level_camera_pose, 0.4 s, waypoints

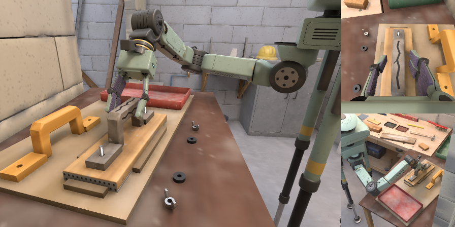R -101 172 439, -16 77 -62, -97 0 25, 55. Base. Camera 1169, 1 38 93, 100 -2 0
R475543360484577438403500525055 B500500500

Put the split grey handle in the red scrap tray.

R475544360485578439403500525015
